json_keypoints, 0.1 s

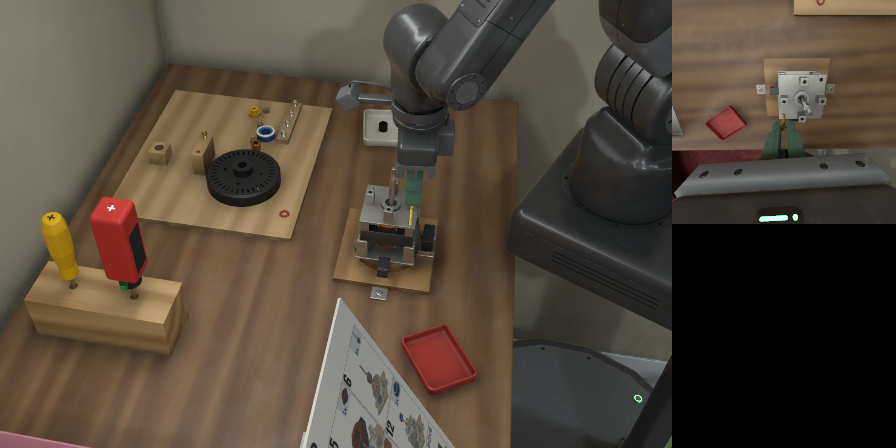R 272 226 953, -2 -2 -100, 51 -86 1, 8. Camera -86 896 1633, 42 -58 -70, -81 -59 1
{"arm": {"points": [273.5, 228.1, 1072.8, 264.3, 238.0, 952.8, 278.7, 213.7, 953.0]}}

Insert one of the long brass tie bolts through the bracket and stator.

{"arm": {"points": [273.3, 227.6, 1065.6, 264.6, 236.9, 945.6, 278.2, 213.9, 945.8]}}
